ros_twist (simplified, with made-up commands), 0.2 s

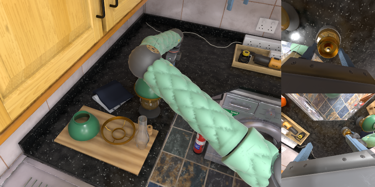R 689 -276 552, 0 0 -100, 0 100 0, 110. L 864 -66 159, 0 0 -100, 54 -84 0, 72. Base. Camera 53 752 1027, 58 -43 -69, -59 -81 1

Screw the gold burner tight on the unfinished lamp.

right_twist: {linear: {x: 0.000, y: 0.000, z: 0.000}, angular: {x: 0.00, y: 0.00, z: 0.00}}
right_gripper: {position: 0.110}
left_twist: {linear: {x: 0.003, y: -0.002, z: 0.001}, angular: {x: 0.00, y: 0.01, z: -0.02}}
left_gripper: {position: 0.058}
cmd_vel: {linear: {x: 0.000, y: 0.000}, angular: {z: 0.00}}
